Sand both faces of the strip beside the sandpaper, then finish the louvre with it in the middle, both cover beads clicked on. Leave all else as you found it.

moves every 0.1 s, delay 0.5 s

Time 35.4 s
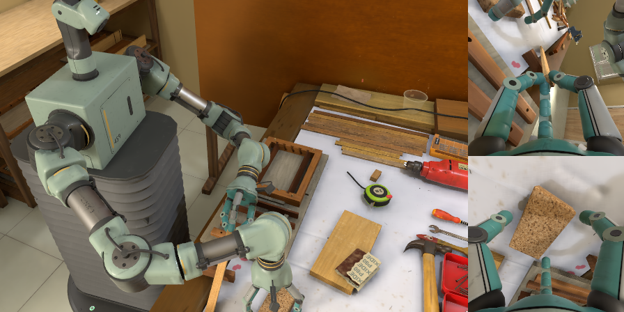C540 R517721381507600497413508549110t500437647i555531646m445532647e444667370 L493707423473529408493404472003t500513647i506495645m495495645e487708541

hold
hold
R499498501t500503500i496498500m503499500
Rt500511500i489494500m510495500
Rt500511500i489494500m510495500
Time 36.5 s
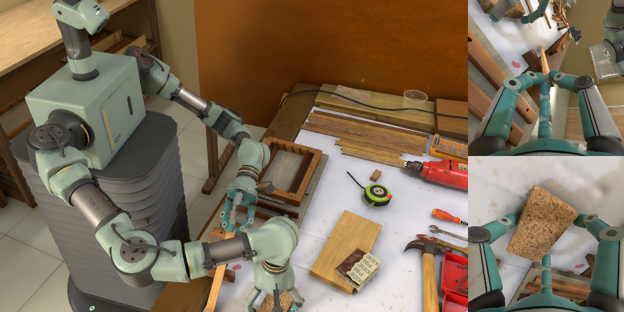C540 R517723382500600500413500550090t500447647i545526646m454527647e447667372 L493707423473529408493404472003t500513647i506495645m495495645e487708542

Rt500519498i479488494m517490494
Rt500519498i480487494m519488493
Rt500523497i485487495m516486494
Rt500524497i493487498m508486497
Rt500522497i497487498m503486498
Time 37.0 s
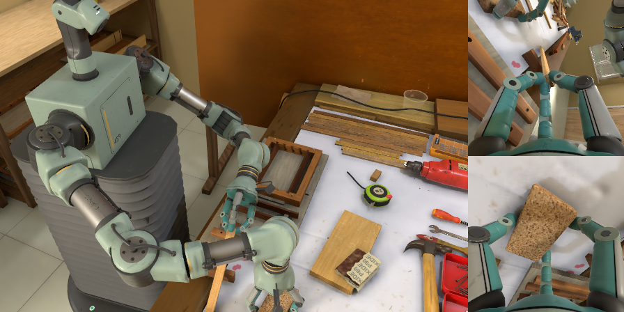C540 R517723382501600500413501550077t500445646i538522647m464521647e447667372 L493707423473529408493404472003t500513647i506495645m495495645e487708542

Ri499485498m501485498
hold
R499497501i499484497m500484497
R499488501
R498478501i501484497m499484498
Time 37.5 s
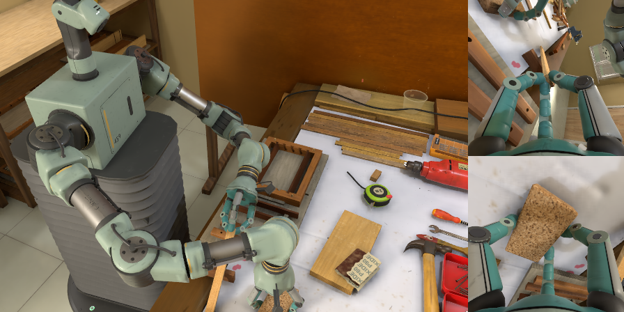C540 R517723382501600500413500550057t500447646i521519644m479519644e447667372 L493707423473529408493404472003t500513647i506495645m495495645e487708542

R490469502502499499500
R479466502505497498500i502484498m498484498
R461473502510493496500
R446482501514490494500
R437490501517489493500
R435492501518489493500
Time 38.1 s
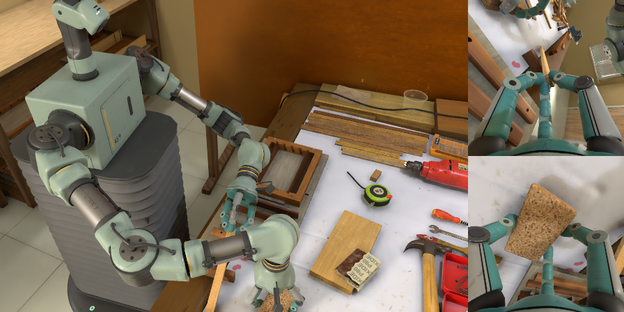C540 R517720381500600500413500550058t500446646i522518644m478517644e447665372 L493707423473529408493404472003t500513647i506495645m495495645e487708542

R438494502517489493500
R443498503516490494500
R459506503512493496500i503484498
R477513502507496498500
R491512501
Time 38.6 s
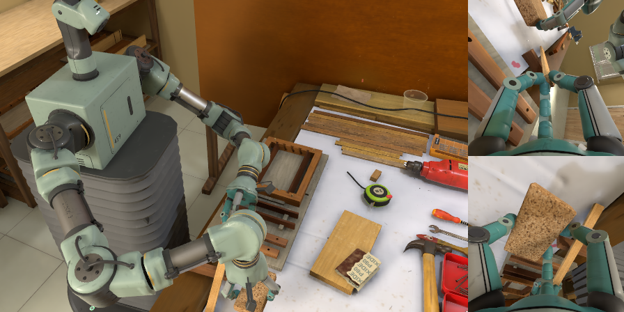C540 R497710382508598519408500538058t500445646i522517644m477517644e421665355 L493707423473529408493404472003t500513647i506495645m495495645e487708542

hold
hold
hold
R497506501
R496512500
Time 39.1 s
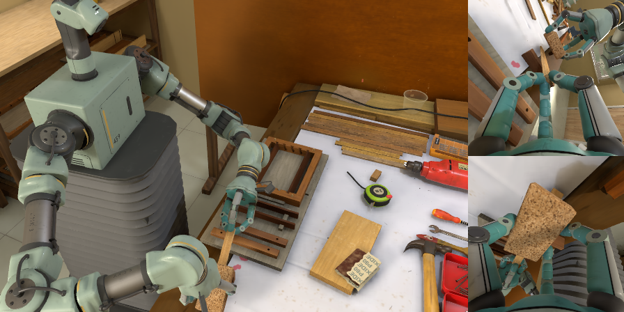C540 R478711383512592537404501528058t500445646i523517645m478517644e403668350 L493707423473529408493404472003t500513647i506495645m495495645e487708542

R496515500
R500511499
R514504501
R524499504
R513496513
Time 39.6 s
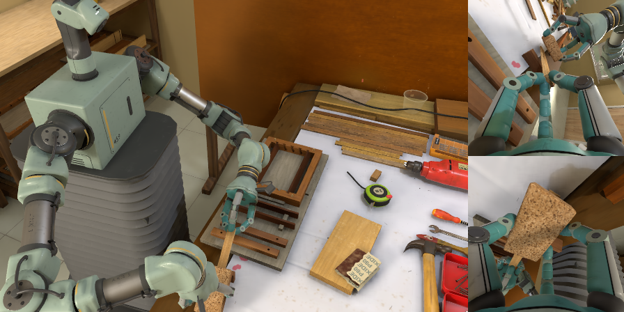C540 R478714383512592538404501527058t500445646i523517645m478516644e402669350 L493707423473529408493404472003t500513647i506495645m495495645e487708542

R489496519
R467499517i489491495m508492496 Lt500487493i489509492m513510491
R461503508 Lt500485492i487510490m514511489
R482506494501500501500 Lt500487493i489509492m513510491
R510506486i492489495m507490496 Lt500488494i491507494m511509493
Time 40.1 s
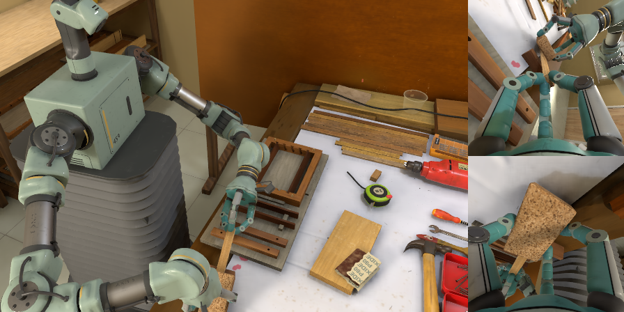C540 R481717383512592538404501528058t500445646i523516645m478516644e405671351 L493707423473529408493404471003t500513647i506495645m495494645e487708542

R532503489
R537499498i493486496m507488496 Li490508493m511509492
R516496512 Lt500486492i488509491m513510490
R488495519 Lt500484492i486510490m515511489
R466498517 Lt500484491i485511489m516512488
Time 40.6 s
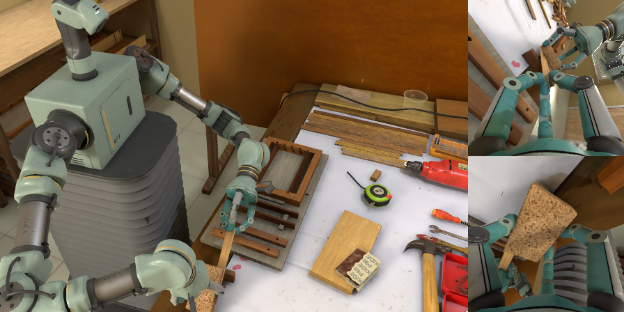C540 R472717386512592537404502528057t500446646i521519644m479518644e397670349 L493707423473529408493404472003t500513647i506495644m495495645e487708542

R461502507
R483506494 Lt500484491
R510506486 Lt500488494i491507494m510509493
R532503489i493485495m506487496
R536499498 Li490508493m511509492
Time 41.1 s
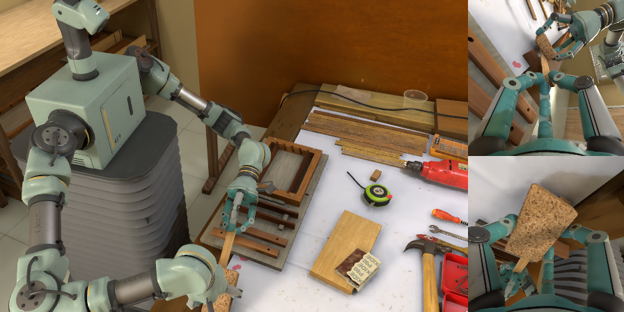C540 R481717385512592538404501528056t500446646i521518644m479518643e405671351 L494707423473529408493404471003t500512646i506494644m495494645e487708542

R516496511 Lt500486492i488509491m513510490
R492494522e500505501 Lt500484492i486510490m515511489
R487489535e500505501 Lt500484491i485511489m516512488
R496484544e515506505
R504481550i494485496m505487497
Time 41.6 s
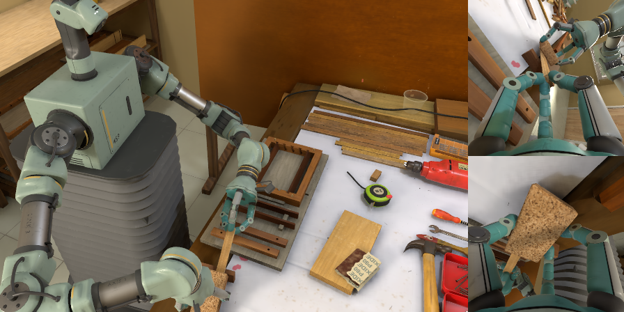C540 R479718383512592538404501528056t500446646i521519644m479518643e404671351 L493707423473529408493404471003t500512647i506494644m495494645e487708542

R504482550
R494485543
R487490532
R498494516
R517498503
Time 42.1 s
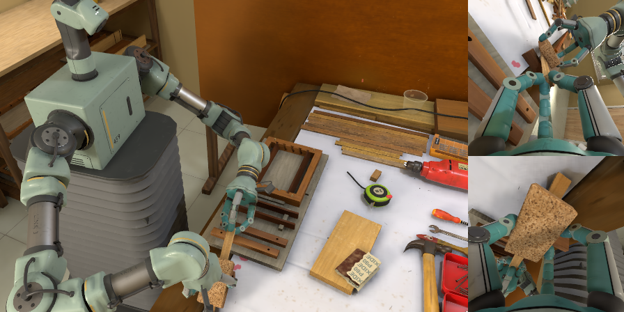C540 R480714392512592538404501528056t500446646i521518644m479518643e406672351 L493707423473530408493404471002t500512646i506494644m495494645e487708542

R533500495
R534501494
R512501500
R485500507
R466500511i492489495m507490496
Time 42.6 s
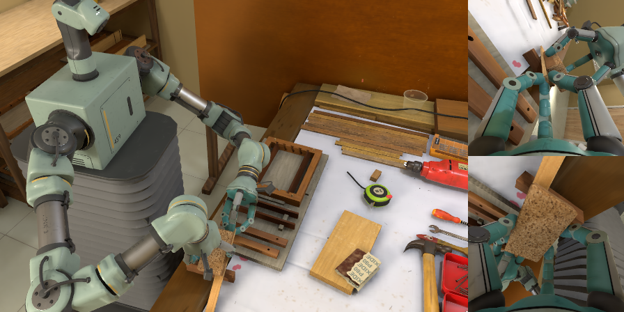C540 R479708408512592537404501528057t500446646i521518644m479518644e412673353 L493707423473530408493405471002t500512646i506494644m495494645e487708542

R463500512
R486500506
R513500499
R533501494
R535501493
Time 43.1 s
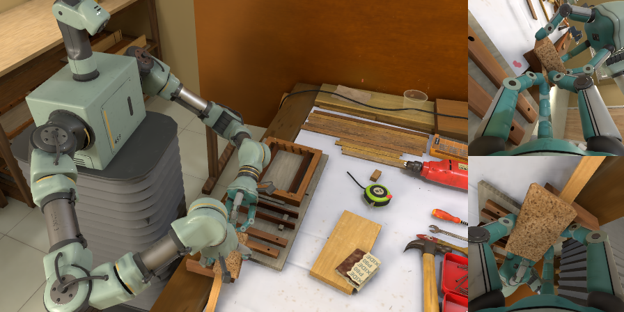C540 R487708406511592538404501528056t500446646i521518644m480518644e418672355 L494708423473530408493404471002t500512646i506494644m495494645e487708542

R512500499
R485500507
R465500512
R463500512
R486500506i492487496m505488497
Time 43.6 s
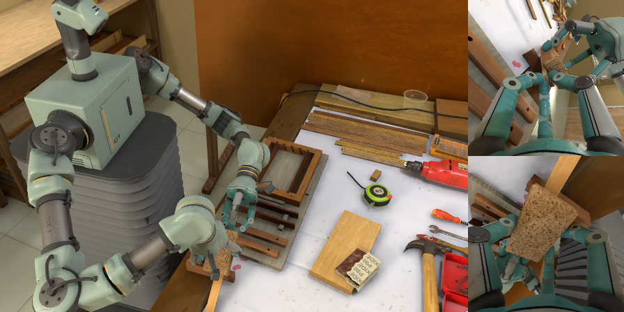C540 R484708407512592538404501528056t500447646i521519644m480519644e417672355 L493707423474530408493405471003t500512646i506494644m495494645e487708542

R514501499
R533501494
R535501493
R512500499
R485501504
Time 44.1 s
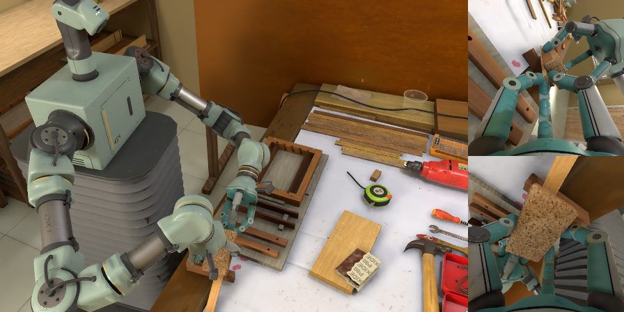C540 R480708408512592538404501528056t500447646i521519643m480519643e413672354 L493707423473530408493404471003t500512646i506494644m495494645e487708542

R470506495
R469512479i492488496m506489496
R476519461
R482523452 Lt500489495i491508494m510509493
R489523451
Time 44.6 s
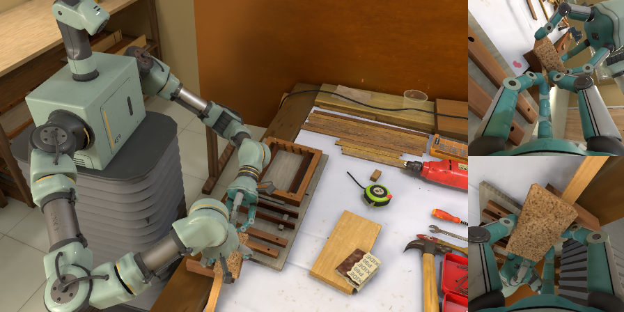C540 R489708406511592538404500528056t500447646i520519644m480519643e420672356 L494708423473530408493404471003t500512646i506494644m495494645e487708542

R496519459 Lt500488494i490508493m511510492
R506507484 Lt500486492i488509491m513511490
R515495512 Lt500488494i490508494m510509493
R518486536
R516481548e534508511 Lt500487493i489509492m512510491
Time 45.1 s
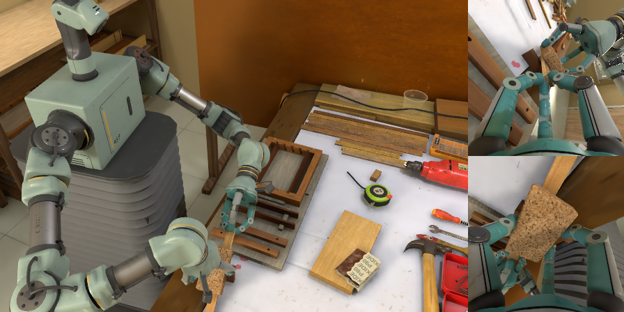C540 R478713395512592538404501528056t500447646i520519644m480519643e405671351 L493707423473530408493404471003t500512646i506494644m495494645e487708541

R508481549 Lt500485492i487510490m514511489
R500485541 Lt500484491i485511489m516512488
R490496517
R483506492
R480515469
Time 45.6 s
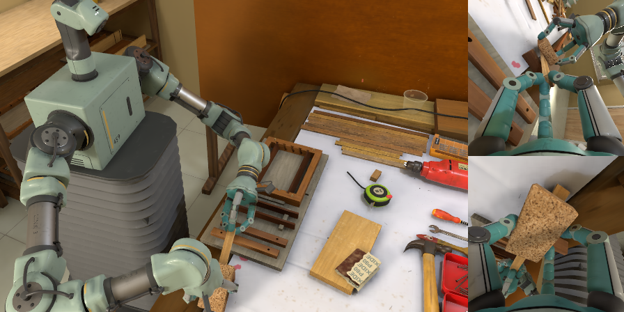C540 R481715389512592538404501528056t500447646i520519644m480519643e406671351 L493707423473529408493404471003t500512647i506494645m495494645e487708542

R483520457 Lt500486492i487510490m514511489
R490520456 Lt500484491i485511489m516512488
R496517462 Lt500486492i487510490m514511489
R499511476 Lt500484491i485511489m516512488
hold
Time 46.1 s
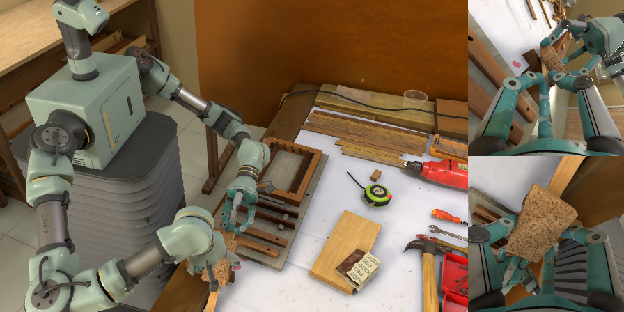C540 R481711401512592538404501528056t500447646i520519644m480519643e410673353 L493707423473529408493404471003t500512646i506494645m495494645e487708542

Lt500489494i491508493m510509492
R499501501
hold
R499499501 Lm510509493
R498492498
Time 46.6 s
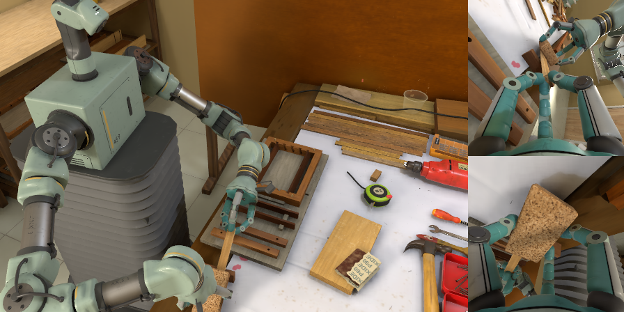C540 R477718384512592538404501528056t500447646i520519644m480519643e400672350 L493707423473529408493404471003t500512646i506494645m495494645e487708542

R497481495 L499498501501500500500
R496465489 L499492500503500499500
R495455486 L499485500505500498500
R495457486 L499475499508500497500
R496467490 L499470499510500497500
R498481495 L498471499510500497500
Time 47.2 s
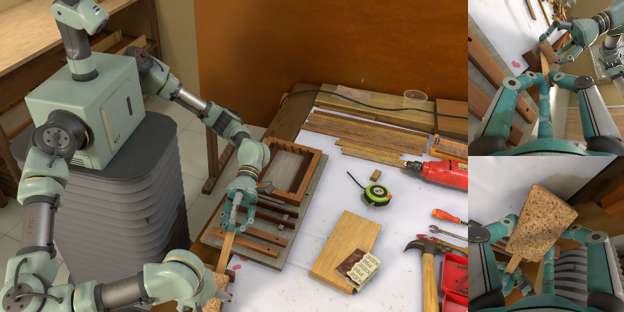C540 R476718382511592538404501528056t500447646i520519644m480519643e400671350 L493707423473529408493404472003t500512647i506494644m495494645e487708542

L498478499508499499500
L499487500507495509500
L499494501507489520500
L499497501509483532500
L498498501511479540500
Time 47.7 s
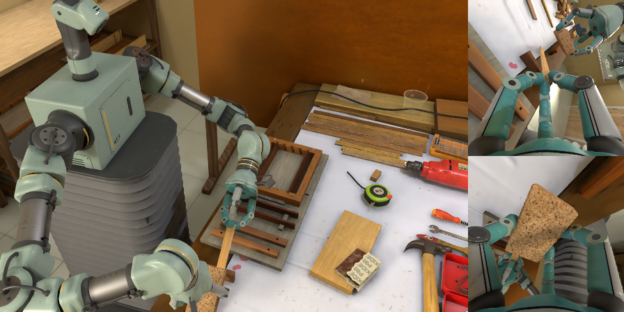C540 R475702377511592538404501528056t500447646i520519644m480519643e400664349 L493700422474538411490408463003t500512647i506494644m495494645e493699540

L499498501512477544500t500487494i489508493m511509492
L499499501513476546500t500486493i488509492m513510491
L499499501513475546500t500484492i486510490m515511489
L499499501513475546500t500484491i485511489m516512488
L499498501513475546500e491513489
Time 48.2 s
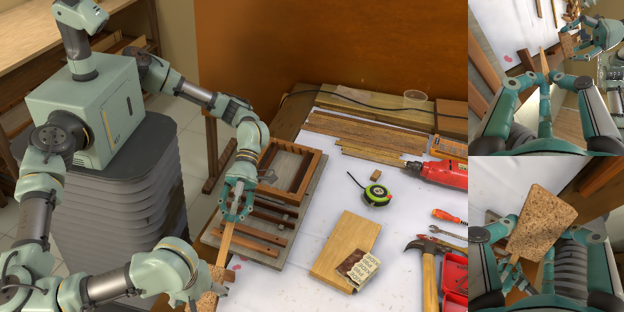C540 R475700376511592538404500528056t500447646i520519644m480519643e400663349 L493695422476545414520416450003t500512647i506494644m495494645e495695537

Ri493487495m506490497 L499498501513476547500
L499499501513476547500
L499499501513476546500
R499498501 L500499502513475546500
L499498501513475546500
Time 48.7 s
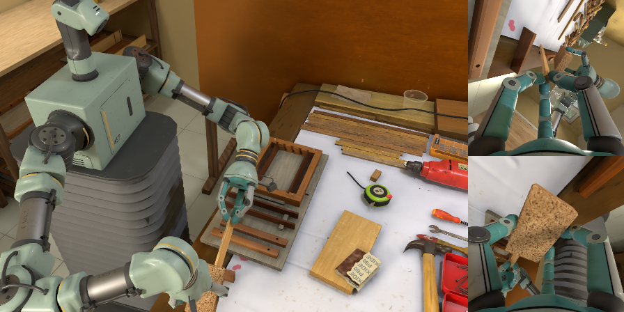C540 R475700376511592538404500528056t500447646i520519644m480519643e400663349 L493695422476545414580459456002t500512647i506494644m495494645e493699534

L499498501513475546500
L499498501513476546500
L499499501513476546500e487511485
L500499501512476545500
L499499501511479540500
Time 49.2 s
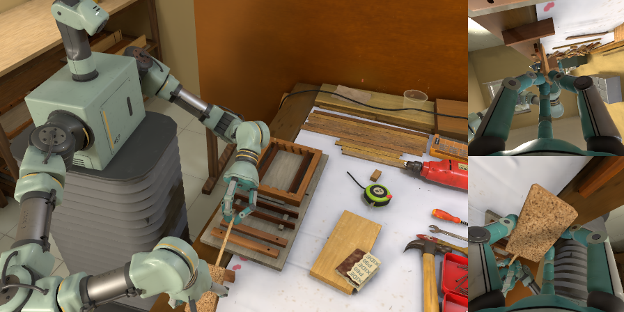C540 R475700376511592538404500528056t500447646i520519644m479519643e400663349 L493695422475546414594533491002t500512647i506495644m495494645e489704530

R499500502 L499499501509483532500
R500506506 L499504502506489519500
R501513511 L499511502504495508500t500486493i488509492m513510491
R503521516500500499500 L499518502503498501500t500489494i490507494m510509493
R503525518 L500521502
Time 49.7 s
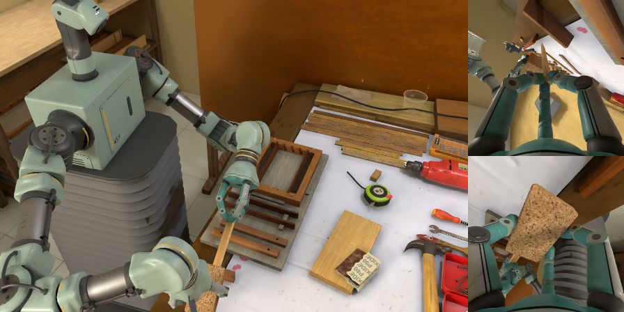C540 R475700376511592538404500528056t500447646i520519644m479519643e400663349 L493695422475546414544584532002t500512646i506495644m495494645e483709524

R503525517 L499518502501500499500
R502520515 L499513502
R501511510
hold
L500499501
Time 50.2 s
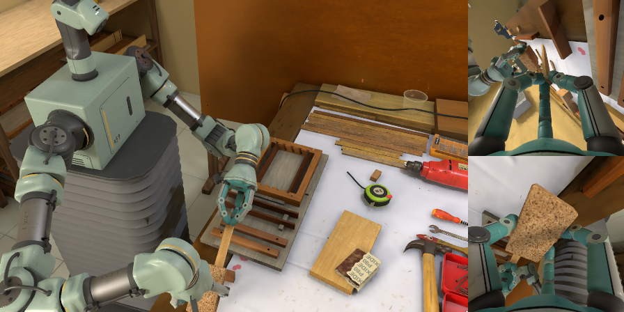C540 R475705379511592538404501528056t500447646i520519644m479519643e400665349 L493699422476547415512588546003t500512647i506494644m495494645e480712523

hold
hold
R500506499500500499500 L499498501
R500513497501499499500
R500515497
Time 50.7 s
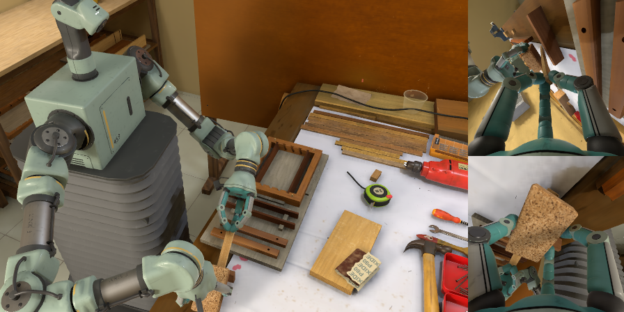C540 R477713384512592538404501528056t500447646i520519644m479519643e401669350 L493705422476548416513588546003t500512647i506494645m495494645e478714524

R502511498
R515504501
R525498504
R512495513
R488495519
R467498516 Lt500487493i490508493m512509492
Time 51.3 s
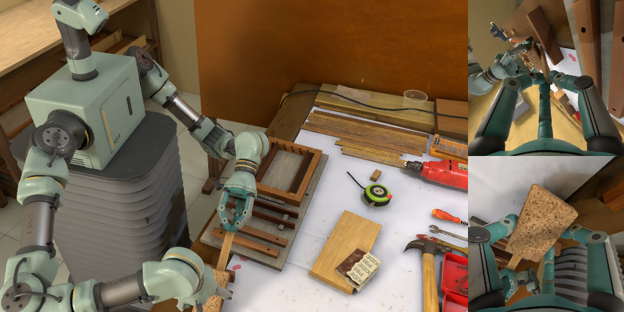C540 R477717383512591539404501527056t500447646i520519644m479519643e400671350 L493705422476548416513588546003t500513647i506494645m495494645e478714524

R462502507 Lt500485492i488509491m513510490
R482505493 Lt500487493i489508493m511509492
R509506485 Lt500488494i490507494m510508493
R532503488
R536498498
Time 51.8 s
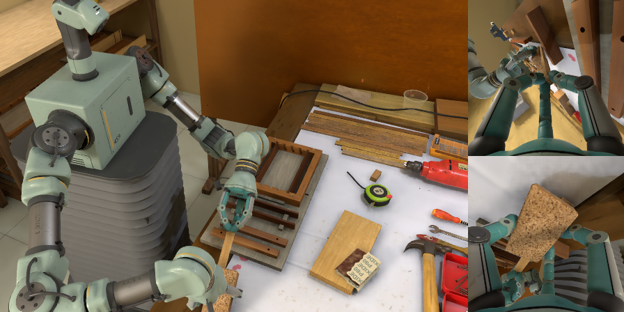C540 R481717385513591539404502527056t500447646i520519643m480519643e404672351 L493705422476548416513588546003t500513647i506495644m495495645e478714524

R515495512
R488494519 Lt500486493i489508492m512509491
R466498516 Lt500484492i487509491m514510490
R461502507 Lt500483491i485510489m516511488
R482505493 Lt500488494i491507494m510508493
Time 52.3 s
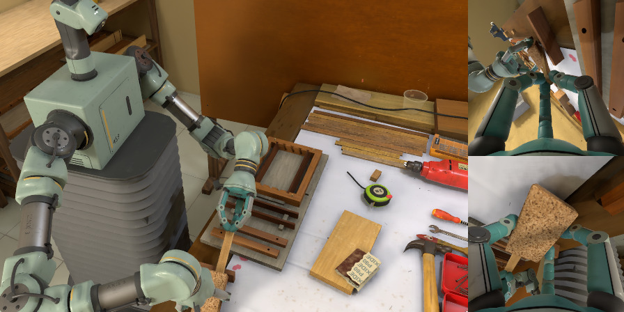C540 R478718383513591539404502527056t500447646i520519643m480519643e401672350 L493705422476548416513588546003t500513647i506495645m495495645e478714524

R510506486
R532503488
R536498498
R515495512i494486496 Lt500487493i490508493m511509492
R491493522 Lt500485492i488509491m513510490
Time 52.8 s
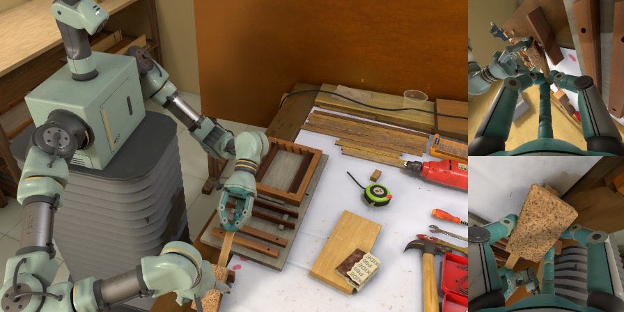C540 R474717387513591539404502527056t500447646i520519643m480519643e398671350 L493705422476548416513588546002t500513647i506495644m495495645e478714524

R485488534i493488496m506489497 Lt500484491i486510490m515511489
R495484544 Lt500483491i485510489m516511488
R504480550
R503481550e526507509
R493485542
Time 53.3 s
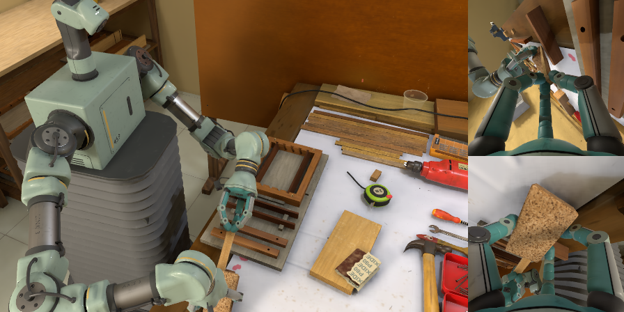C540 R483717384513591539404502527056t500447646i520519643m480519643e406672352 L493705422476548416513588546003t500513647i506495645m495495645e478714524

R487490532
R498494516
R516498503
R532500495
R534501493
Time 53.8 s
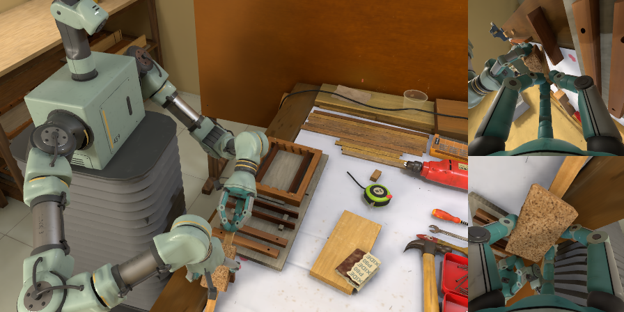C540 R481710401513591539404502527056t500447646i520519643m480519643e410673353 L493705422476548416513588546002t500513647i506495644m495495645e478714524

R512500499
R484500506
R464499511
R462500512
R485500506
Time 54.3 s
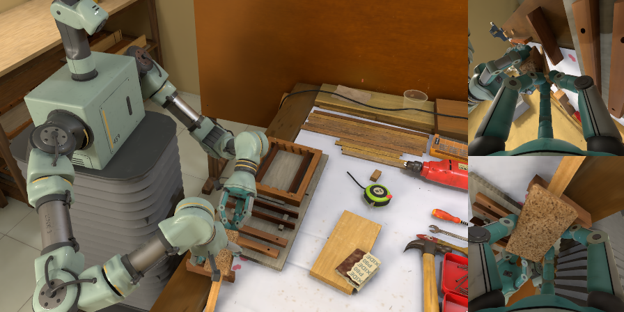C540 R484708407513591539404502527056t500447646i520519643m480519643e416674355 L493705422477548416513588547002t500513647i506495644m495495645e478714524

R513501499
R533501494
R535501493
R511500499
R484500506
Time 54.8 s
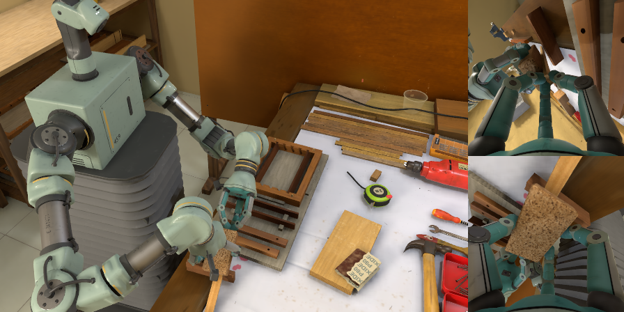C540 R480708408513591539404502527056t500447646i520519643m480519643e413674354 L493705422476548416513588546002t500513647i506495644m495495645e478715524

R464499511
R462500512
R485500506
R513501499
R533501494
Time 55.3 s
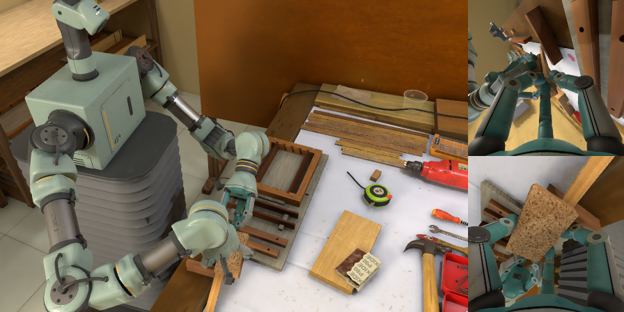C540 R489708406512591539404502527056t500447646i520519643m480519643e418673356 L493705422476548416513588546002t500513647i506495644m495495645e478715524

R535501493
R511500499
R485501503
R470506494
R469512479
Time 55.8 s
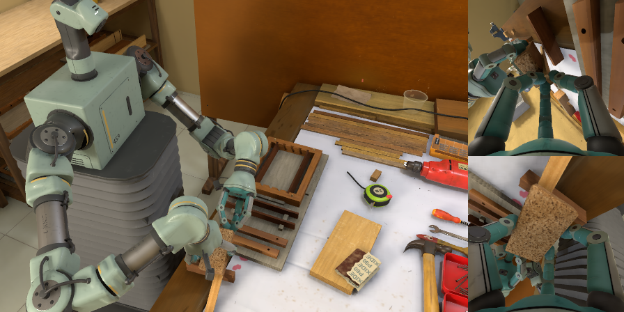C540 R481708408513591539404502527056t500447646i520519643m480519643e414673354 L493705422477548416513588546002t500513647i506495644m495495645e478714524

R475519462
R481523452
R489522451
R496518459
R506507485
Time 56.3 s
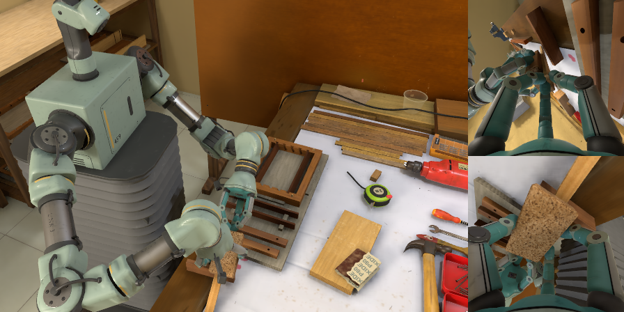C540 R484708405513591539404502527056t500447646i520519643m480519643e415673354 L493705422476548416513588546002t500513647i506495644m495496645e478715524

R514495512 Lt500488494i491507494m510508493
R517485536e530508509
R514481547 Lt500486492i489508492m512509491
R507481548 Lt500484492i487509491m514510490
R500484541 Lt500482490i485510489m516511488
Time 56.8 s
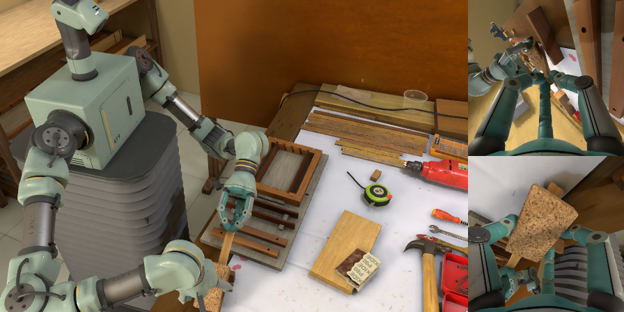C540 R477717385513591539404502527056t500447646i520519643m480519643e401672350 L493705422476548416513588546002t500513647i506495644m495495645e478714524

R490495517
R482506492
R479516468
R482520457
R490520456
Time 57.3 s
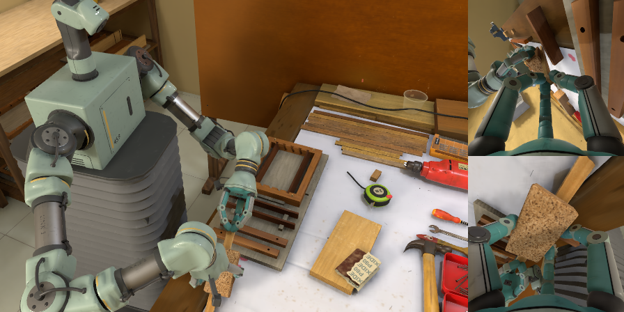C540 R483712398513591539404502527056t500447646i520519643m480519643e411674353 L493705422476548416513588546002t500514647i506496644m495496645e478714524

R496517462
R499511476 Lt500483491
Lt500485492i488508491m513509490
Lt500487494i491506494m510508493
hold
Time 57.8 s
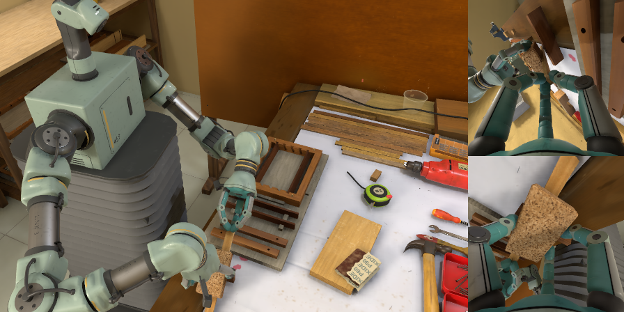C540 R478714393513591539404502527056t500447646i520519643m480519643e404673351 L493705422476548416513588546002t500513647i506496644m495496645e478714524

hold
R499491502
R502482500
R516476494
R533478487499500500500 L500497502
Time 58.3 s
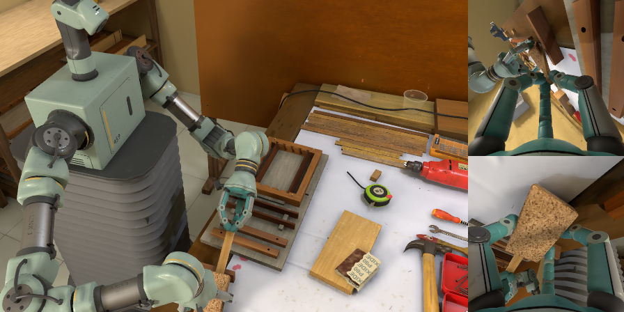C540 R477718383513591539404502527056t500447646i520519643m480519643e400672350 L493705422476548416513588546002t500513647i506495644m495495645e478714524

R548486486496502501500i494487496m507489496 L502491507
R554492489493505503500 L505482513
R552498498488508504500 L508469521
R546501506485510505500 L511460529500500499500
R541503511483512505500i493488496 L515459539500500497500
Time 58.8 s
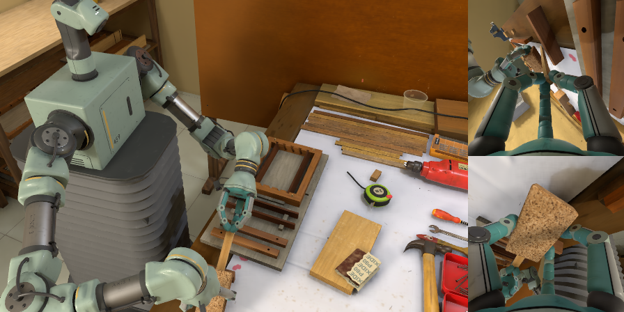C540 R480713381513591539404502527056t500447646i520519643m480519643e402671350 L493705422476548416513588546003t500513647i506495644m495495645e478714524

R539503512482512506500 L519466548501501495500
R537506511483511505500 L522474553501501493500
R533510510485510505500 L522480555501501490500e513485540
R522519507490507503500 L521485552500501486500
R511524504494504501500 L518489547501501482500
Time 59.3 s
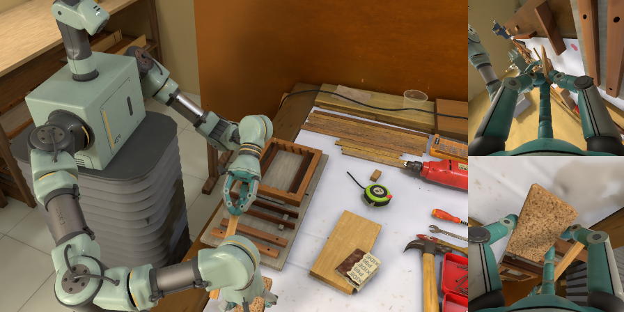C540 R503712378510596525407500536056t500447646i520519643m480519643e426667358 L497694430477549416514587547003t500513647i506495644m495495645e483710528

R502524501 L516492541501501480500
R499517501 L514493537502501478500
R498508501 L513495535502501478500
R499502501t500517498i494492497m506493497 L513495534501501478500
R499499501t500506500i498497499m502497499 L513496533501501479500
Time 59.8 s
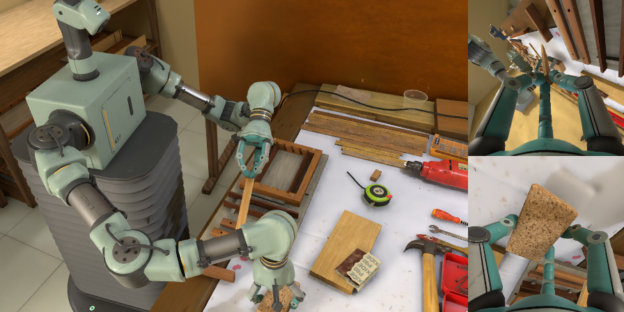C540 R518718381504600502413502550056t500447646i520519643m480519643e445664370 L507684453484552416527584547003t500513647i506495644m495495645e491702545

Rt500499500i501500500m499500500 L512497531501501480500
R499498501t500498500i502500500m498500500 L510497525501500484500
Rt500497500i503501500m497501500 L507498518501500488500
Rt500497500i504502500m496502500 L503498510
Rt500489500i522509502m478509502
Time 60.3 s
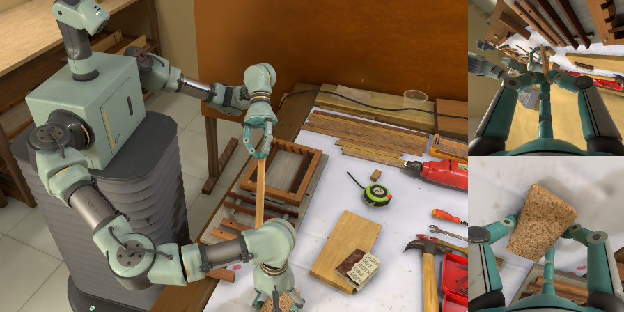C540 R518724381504600501414503550057t500447646i520520643m480520643e445668371 L514682470502557418554569548003t500513647i506495644m495495645e491697562

Ri525509503m475509503
Rt500495500i521506502m479506502
Rt500503500i511502501m489502501
Rt500506500i505500500
Rt500507500m498500500
